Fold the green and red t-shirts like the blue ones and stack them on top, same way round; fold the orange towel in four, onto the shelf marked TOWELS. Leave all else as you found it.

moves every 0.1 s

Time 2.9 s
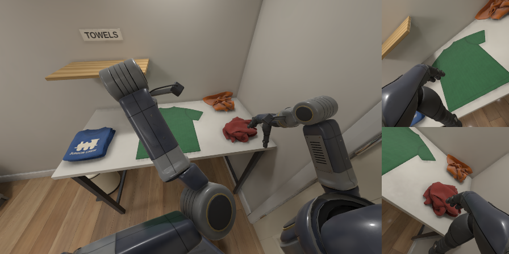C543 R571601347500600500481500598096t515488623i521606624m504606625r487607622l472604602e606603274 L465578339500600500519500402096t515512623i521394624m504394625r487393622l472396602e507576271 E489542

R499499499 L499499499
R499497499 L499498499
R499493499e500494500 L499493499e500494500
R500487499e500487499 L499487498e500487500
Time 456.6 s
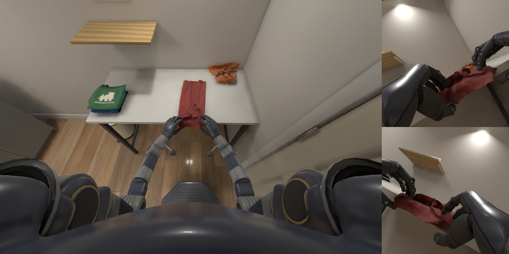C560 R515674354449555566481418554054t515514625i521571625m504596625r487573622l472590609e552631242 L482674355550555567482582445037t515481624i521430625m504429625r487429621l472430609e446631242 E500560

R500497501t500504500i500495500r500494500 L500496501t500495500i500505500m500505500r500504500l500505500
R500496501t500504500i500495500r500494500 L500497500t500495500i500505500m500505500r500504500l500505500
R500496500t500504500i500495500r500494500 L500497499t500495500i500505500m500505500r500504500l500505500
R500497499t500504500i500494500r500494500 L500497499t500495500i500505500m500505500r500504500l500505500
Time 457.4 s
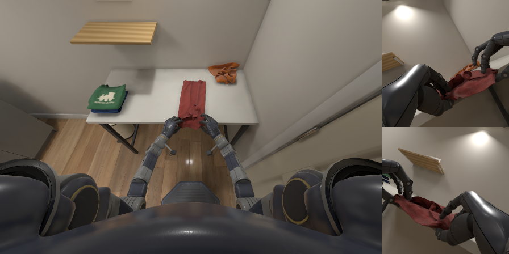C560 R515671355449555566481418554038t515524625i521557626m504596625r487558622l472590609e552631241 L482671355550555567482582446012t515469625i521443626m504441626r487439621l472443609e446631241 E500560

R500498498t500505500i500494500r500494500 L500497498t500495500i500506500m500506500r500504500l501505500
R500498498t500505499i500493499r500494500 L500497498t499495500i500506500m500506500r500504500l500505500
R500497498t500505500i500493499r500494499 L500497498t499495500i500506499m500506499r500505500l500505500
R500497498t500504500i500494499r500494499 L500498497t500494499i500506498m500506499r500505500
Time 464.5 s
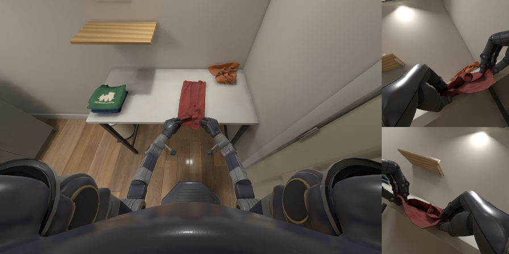C560 R515669355449555566481418554001t515537626i522555627m503552627r487547622l472549609e551631240 L482670354550555567482582446000t514462625i520448626m505448626r487452622l472451609e446631239 E500560

Ri499491498m501496498
Rt501516495m501493497
Rt502527490i498488495m501490495
Rt504537484i498483492m501488493
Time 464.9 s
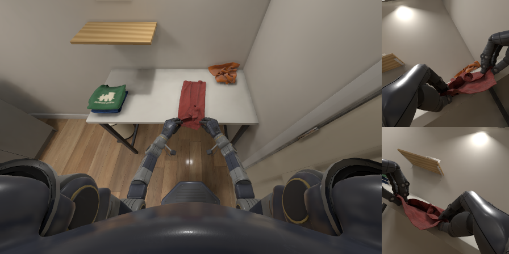C560 R515669355449555566481418554000t514537626i521553626m503551627r487547622l472549609e551631240 L482670354550555567482582446000t514462625i520448626m505448626r487452622l472451609e446631239 E500560

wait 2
R500500499
R500500498
Rm504487494
hold
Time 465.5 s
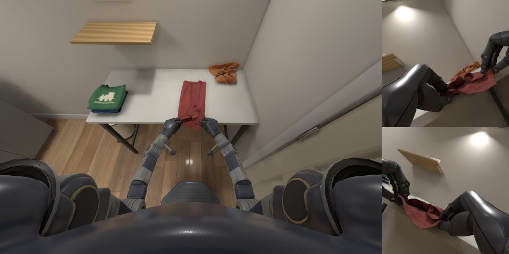C560 R515669355449555566481418554000t514538626i521554626m501552627r487547622l472549609e551631240 L482670354550555567482582446000t514462625i520448626m505448626r487452622l472451609e446631239 E500560

R500500499
hold
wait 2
R500500498
hold
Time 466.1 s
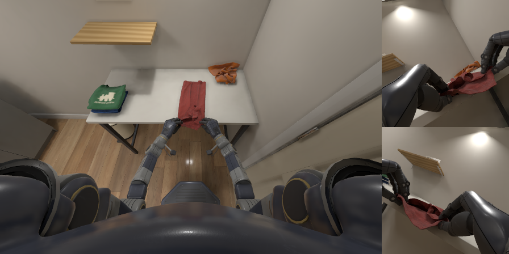C560 R515669354449555566481418554000t515538626i521554626m503552628r487547622l472549609e551631239 L482670354550555567482582446000t514462625i520448626m505448626r487452622l472451609e446631239 E500560

hold
R500500499
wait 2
R500499496 L500500497
R501499492499499501500 L501499493499501499500
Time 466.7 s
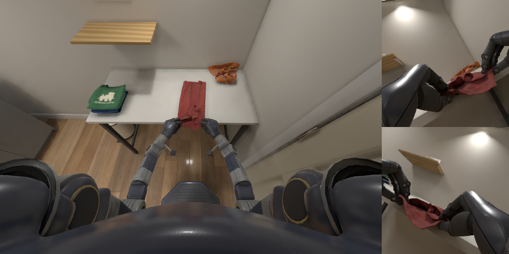C560 R515670353449555566481418554000t515538626i521554626m503552628r487547622l472549609e551631239 L482670353550555567482582445000t514462625i520448626m505448626r487452622l472451609e447631239 E500560

R503498487499498501500 L502497486499502499500
R505495482499497501500 L503496480499503499500
R506493478499496502500 L503493476499503498500
R505491475498496502500 L503491474499504498500
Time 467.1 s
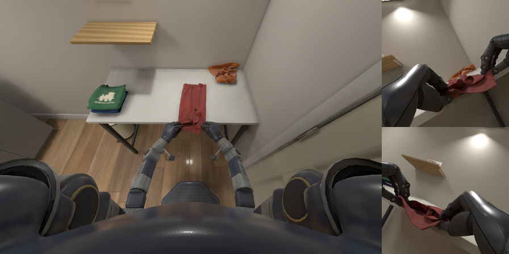C560 R517668345444555562481419555000t515538626i521554626m503552628r487547622l472549609e548630233 L484668345554555563482581445000t514462625i520448626m505448626r487453622l472451609e448630232 E500560

R504490476498496502500e486495483 L503490475498504498500
R503488477497496501500e487495484 L503489476498504499500
R502485478496496500500 L502486476497504500500
R501482477495495500500m502487493 L502483477496504500500
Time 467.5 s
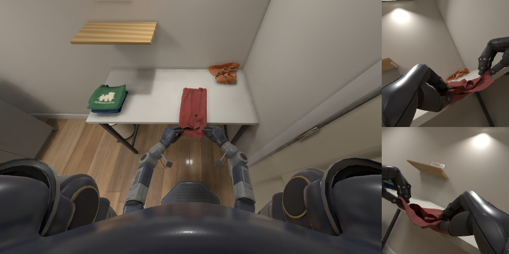C560 R518662335441558556478422558000t515538626i521554626m503552628r487547622l472549609e543628225 L485663334558557558479579443000t514462625i520448626m505448626r487453622l472451609e449628222 E500560

R502480479495496500500 L501480479495504500500
R501479482495496499500 L501478480494504500500
R501478486495496499500 L500477484494504501500
R500478489494497499500 L500477488494504502500
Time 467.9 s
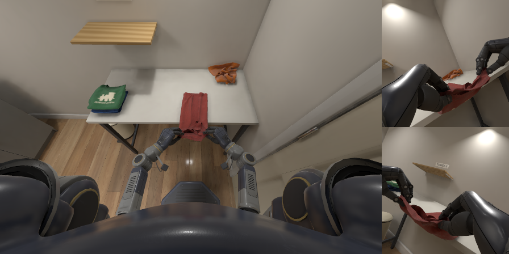C560 R519653328438563547474427563000t515540625i521554627m502550627r487547622l472549609e540625218 L486654327561563549475574437000t514462625i520448626m505448626r487453622l472451609e448624214 E500560

R500478492492497498500 L501477491492504502500
R500477493491497498500 L501477492491503502500
R500476494492497498500 L500475493491503502500
R500476494492497498500 L500475494492503502500
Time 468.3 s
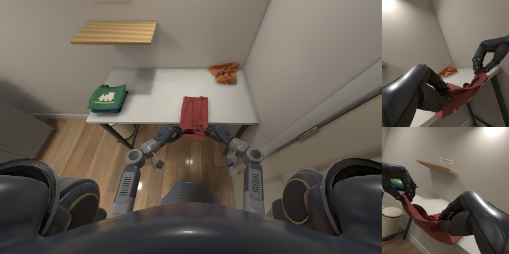C560 R519643325439570536468436570000t515540625i521554627m502550627r487547622l472549609e541624216 L486643323561570537469564430000t514462625i520448626m505448626r487453622l472451609e444623211 E500560

R499478496492497498500 L501477496492502502500
R500481498493498498500 L500481498493502502500
R500486499496499499500 L500486499495501501500
R500491500498499499500 L500491499497501501500
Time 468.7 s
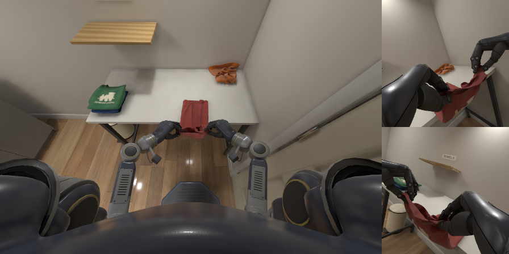C560 R519636324440575529465443575000t515540625i521554627m502550627r487547622l472549609e543625218 L486636322559575529466557425000t514462625i520448626m505448626r487453622l472451609e443624213 E500560

hold
R500498499
hold
L500499499
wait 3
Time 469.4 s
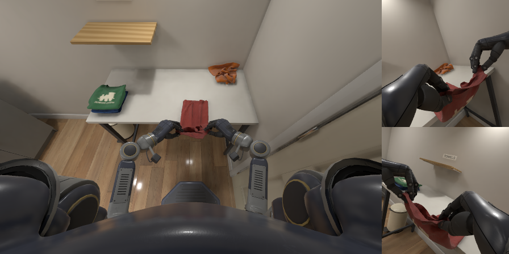C560 R519636324440575528464444575000t515540625i521554627m502550627r487547622l472549609e543626218 L486636322559575529465556425000t514462625i520448626m505448626r487453622l472451609e443624213 E500560

R500500499499500500500
hold
R500497499 L500498500499500500500
R500495499499500499500 L501495500498500500500
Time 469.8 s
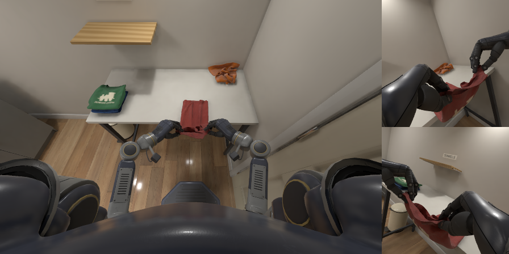C560 R519635324440576527464445575000t515540625i521554627m502550627r487547622l472549609e543626219 L486635322559576528465555424000t514462625i520448626m505448626r487453622l472451609e443624214 E500560

R501490499497500498500 L502490501497500501500
R501485499494500498500 L503485502495500503500
R502483502492500497500 L503483505492500504500
R501484506491500496500 L502483510491500504500
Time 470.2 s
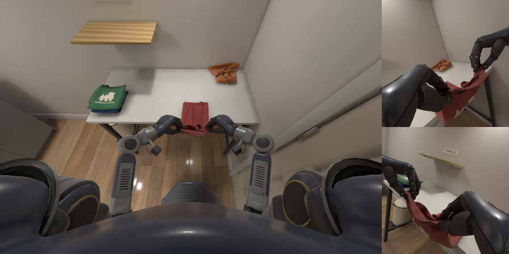C560 R520629324444580520462454580000t515540625i521554627m502550627r487547622l472549609e545628223 L487629324556580521463547420000t514462625i520448626m505448626r487453622l472451609e444627220 E500560

R501486515491500495500 L502485518491500504500
R501488524491500495500 L502488525490500505500
R501491530491500496500 L502491529490500505500
R501493531491500496500 L502494531491500505500
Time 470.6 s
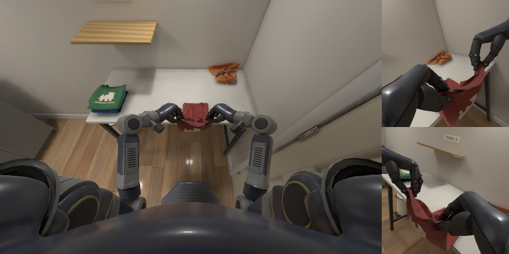C560 R520625334449586508459468586000t515540625i521554627m502550627r487547622l472549609e551631242 L487625334550586508460532414000t514462625i520448626m505448626r487453622l472451609e447631241 E500560

R501496530491500496500 L502497530491500504500
R501498530491500496500 L502498530491500504500
R500499530492500496500 L501499530492499504500
R500500531492500495500 L501500531492499504500
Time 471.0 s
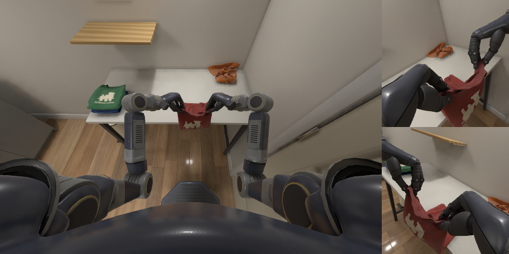C560 R520625348455589496458482589000t515540625i521554626m502550627r487547622l472549609e555629262 L488625348545589497459517410000t514462625i520448626m505448626r487453622l472451609e450629261 E500560

R501501530493501495500 L502501531493499505500
R501502529494502496500 L502502530494498505500
R501504528496503496500 L502505528496497505500
R501507528497504495500 L502508527497496505500
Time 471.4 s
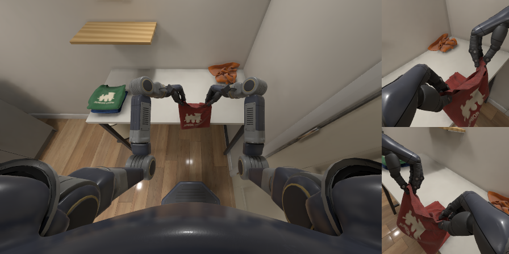C560 R521627360461591489460493591000t515540625i521554626m502550627r487547622l472549609e557624276 L488627361539592490461506408000t514462625i520448626m505448626r487453622l472451609e452624276 E500560

R500511527498505495500 L502512527498495505500
R500514526498505495500 L502514527498495504500
R501515525498504495500 L502515525499496504500
R501515523499504496500 L501516524499496504500
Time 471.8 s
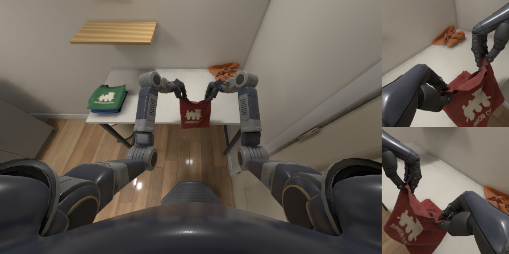C560 R522633372467593488465500594000t515540625i521554626m502550627r487547622l472549609e557620284 L489634372533594489467501406000t514462625i520448626m505448626r487453622l472451609e453620284 E500560

R501518521500504497500 L501518522500496503500
R501520519501504497500 L501519521501497502500
R501522518502503498500 L502521519501497502500
R501524516501503498500 L501522519502497502500
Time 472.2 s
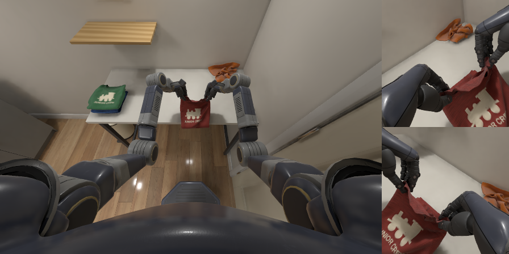C560 R522643381469595490470500595000t515540625i521554626m502550627r487547622l472549609e556618288 L489643382531595490471499404000t514462625i520448626m505448626r487453622l472451609e454617288 E500560

R501525516501503498500 L501524518502497502500
R500524516501503498500 L500523517501497502500
R500525515501502498500 L500524515501498502500
R500524514501502498500 L500525515501498501500
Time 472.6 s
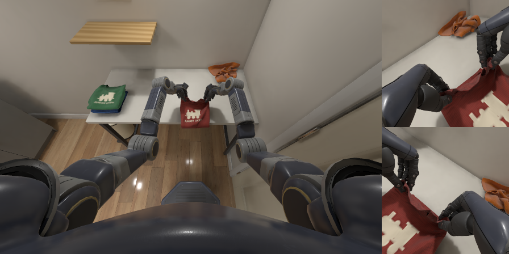C560 R522654388472596491473501596000t515540625i521554626m502550627r487547622l472549609e555616291 L489654390528596492474500403000t514462625i520448626m505448626r487453622l472451609e455614292 E500560

R500523512 L500524513501498501500
R500521510501501499500 L500521511
R500516507 L500516507501499501500
R499510504501501500500 L499510504
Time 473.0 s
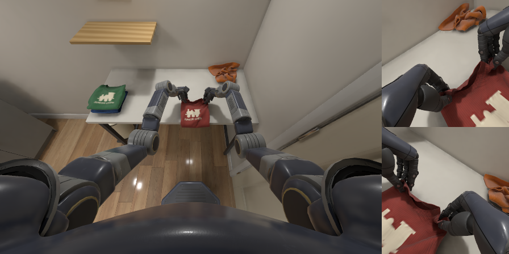C560 R522663393473596492474500597000t515540625i521554626m502550627r487547622l472549609e554613294 L489663394527596493476500403000t514462625i520448626m505448626r487453622l472451609e455610295 E500560

R499504502 L500504501
hold
R500499499
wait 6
Rt503527488i498485494m503492496r500503500l500502501 Lt504475489i500514494m500507496r500498500l499498500
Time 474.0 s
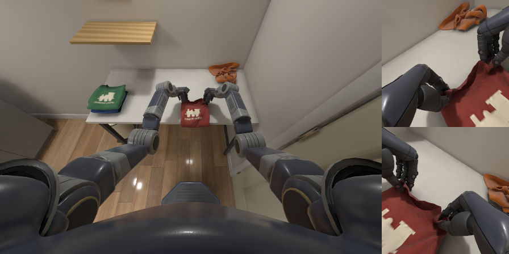C560 R522664393472596493475500597000t515540625i521554626m502550627r487547622l472549609e553612295 L489664395527596494476500403000t514462625i520448626m505448626r487453622l472451609e456609296 E500560

Rt501509495i499498498m502503498r500508500l498509502 L500500499t502491496i501501499m500496499r500489501l499492501
Rt500490499i500514500m501515499r500518500l500518501 Lt501509499i501487500m500485500r499483501l499481501
Rt500484499i501513499m501517499r500521501 Lt500514500i500483500m500484500r500481501l500480500
Rt500481500i501514499m501518499r500514500l501511499 Lt500518501i500482499m500486500r501489499l501486499
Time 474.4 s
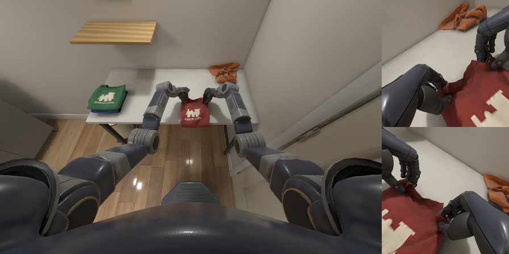C560 R522664393472596493475500597013t515534624i521564626m503562626r487563622l471564610e553612295 L490664395527596494476500403014t515467624i521439626m504436626r487437622l471435610e456609296 E500560

Rt500489500i500507499m501509499r500507499l501507499 Lt500510501i500491500m500494500r501493499
Rt500496500i500502500m500503500r500502499 Li500498500
L499499499t500499500
Rt500501500 Lt500499500l500499500
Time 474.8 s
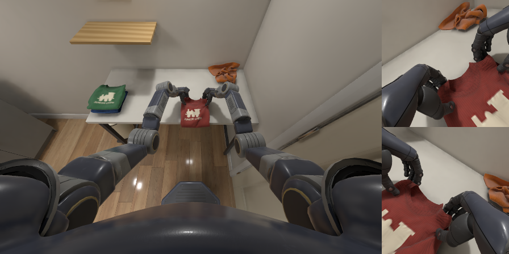C560 R522664393472596493475500597031t515523624i521570626m504570625r487570621l472571609e553612295 L489664395527596494476500403031t515476624i521431626m504430626r488430622l472429609e456609296 E500560

R500500499m500499500
L500500499
R500500499
hold
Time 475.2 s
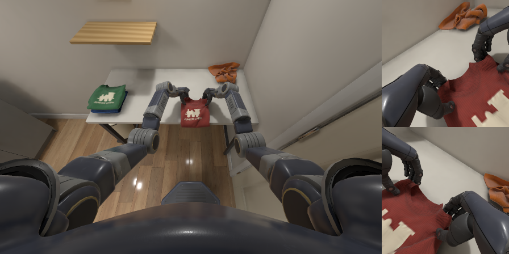C560 R522664393472596493475500597030t515524624i521569626m504569625r487570621l472571609e553612295 L489664395527596494476500403030t515476624i521431626m504430626r488430622l472428609e456609296 E500560

L500499499
R499499500 L500499500
R499499502 L500499502
R500499505 L499499505
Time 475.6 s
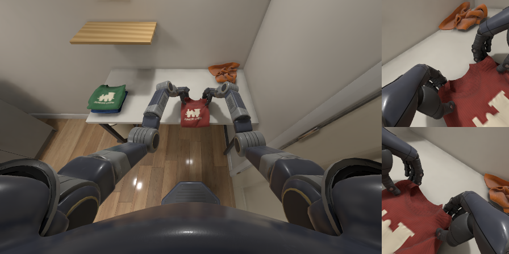C560 R522664394473596493475500597030t515524624i521569626m504569625r487570621l472571609e553612295 L490664396527596494476500403030t515476624i521431626m504430626r488430622l472428609e456608297 E500560

R500499509 L499499509
R500499511 L499498511
R500497513 L500497512
R501496513502500500500 L499496512502499500500
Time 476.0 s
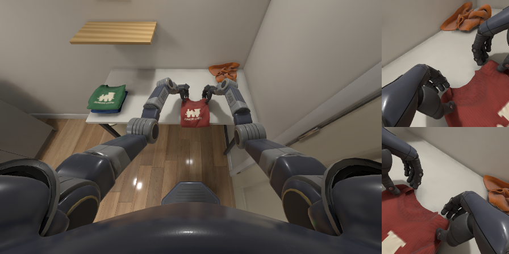C560 R522664400472596493475500597030t515524624i521569626m504569625r487570621l472571609e552606301 L489664401527596494476501403030t515476624i521431626m504430626r488430622l472428609e456601303 E500560

R501494512505500500500 L498494512504499499500
R502492508506500500500 L497492509505500499500
R502490504505500501500 L497490504506500499500
R503489500505501501500 L497489500505500500500
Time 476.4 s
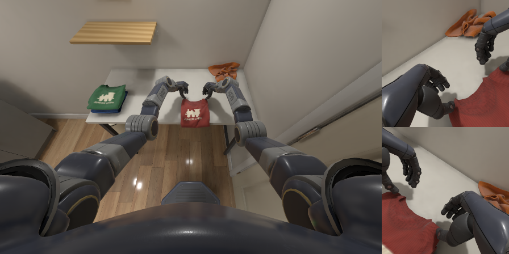C560 R523661404471596500475492596030t515524624i521569626m504569625r487570621l472571609e552604302 L488661406529596501477508403030t515476624i521431626m504430626r488430622l472428609e456599305 E500560

R503488497504501500500 L497489496504500500500
R504487495504500500500 L497486494504500500500
R504486493504500500500 L496486491504500499500
R504486490504500501500 L496485490504500499500
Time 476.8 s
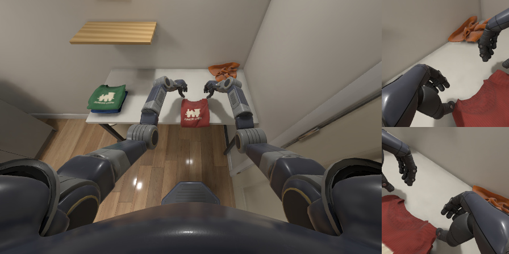C560 R525656403472596506476487596030t515524624i521569626m504569625r487570621l472571609e554610298 L487656404529596506477513404030t515476624i521431626m504430626r488430622l472428609e455606299 E500560

R503486489503500501500 L496486489504500500500
R503489490502500500500 L497489490
R502492493502500500500 L498493492501500500500
R501496495 L498496496
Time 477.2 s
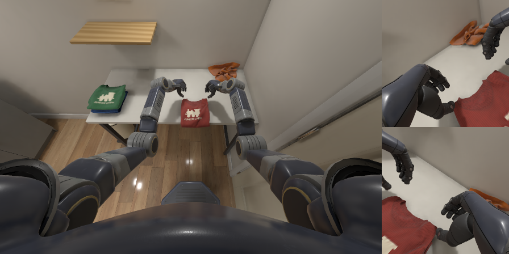C560 R526651400471595510476483596030t515524624i521569626m504569625r487570621l472571609e555614293 L486651401529595510477517404030t515476624i521431626m504430626r488430622l472428609e454612294 E500560

L499498498
hold
hold
hold
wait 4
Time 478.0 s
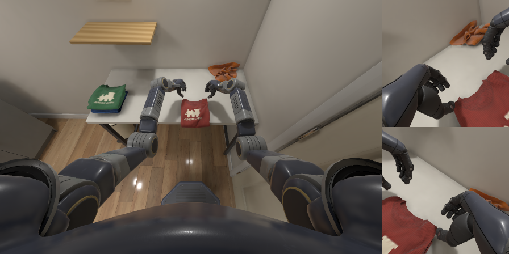C560 R526651399471595510476483595030t515524624i521569626m504569625r487570621l472571609e555614292 L485651401529595510477517404030t515476624i521431626m504430626r488430622l472428609e454612294 E500560

R500497495501499500500t500495500i500505500m500505500r500506500l500506500 L500498495502501499500t500505500i500495500m500496500r500495500l500495500
R500495490503499501500t500486500i500514500m500514500r500513500l500514500 L500496489503501499500t500513500i500487500m500487500r500487500l500487500
R500494482505499502500t500481500i500519500m500518500r500515501l500519499 L499495481505501498500t500519500i500481500m500482500r500482500l501484500
R499493475507498502500m500515500r500515500 L499493474507502498500m500485500r500485500
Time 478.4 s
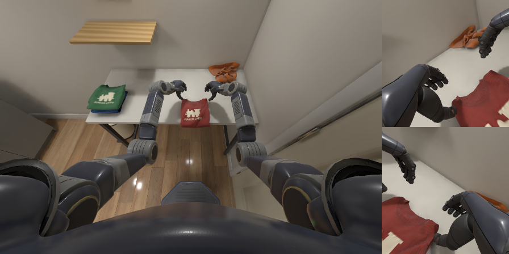C560 R526649394469594515475477594059t515510624i521585626m504584625r487583622l472588609e555618287 L485650395531594515476523406059t515490625i521416626m504416626r488416622l472413610e454616288 E500560

R499493468509498503500 L498494468508502497500
R500494465510498504500 L498494465509502497500l500497499
R500496464510497504500 L499496464510503496500
R500497465510497504500 L499497464510503496500
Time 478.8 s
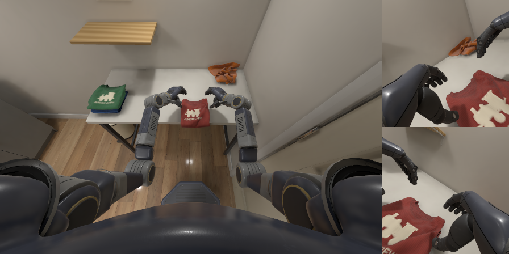C560 R526647380463589527473462588069t515505624i521589626m504589625r487590622l472591608e555627270 L485647381536589527474538411069t515495624i521411626m504411626r488411622l472409609e451626272 E500560

R499499466510497504500 L499499464509502496500
R499501466510498503500 L499500464509502496500
R500503464510499503500 L499503464510502497500
R500505462510499503500 L500505463510501497500
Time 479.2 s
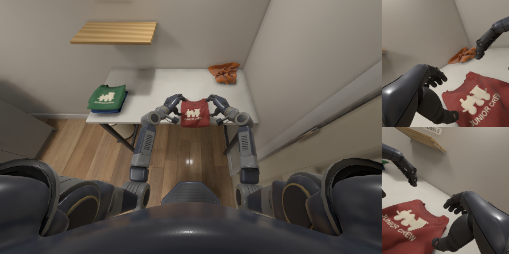C560 R526647365458582540473447581069t515505624i521589626m504589625r487590622l472591608e553631251 L485647366541582539474552418070t515496624i521411626m504411626r488411622l472409608e448631252 E500560

R500509462509499504500 L501508461510501496500
R499512463509500504500 L501511461510501496500
R499514466510500503500 L500514464510500497500
R500516469510500503500 L501516467510500497500
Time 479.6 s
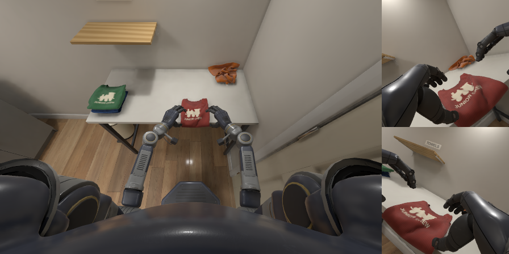C560 R525652351454573551476435572069t515505624i521589626m504589625r487590622l472591608e549630233 L486652351545573551477565427070t515496624i521411626m504411626r488411622l472409608e445630233 E500560

R500518474510499503500 L501517472510500496500
R499519478510499503500 L500519477510500496500e505495480
R499524481511500504500 L500524481511500497500
R499528484511500504500 L501528484512500497500
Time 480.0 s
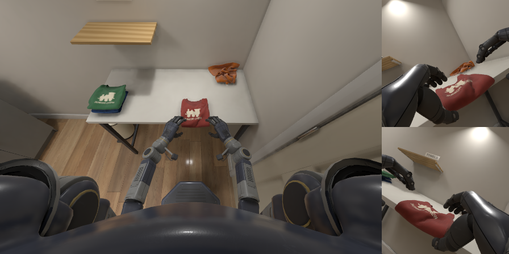C560 R525662342450562561480423561069t515505624i521589626m504589625r487590622l472591608e546628225 L486662342548563561480576438070t515496624i521411626m504411626r488410622l472409608e446628223 E500560

R499528491509500503500 L501528491510500497500
R498524500507500502500 L501524500508500498500
R496518512 L503519511504500499500
R496513520 L504514520
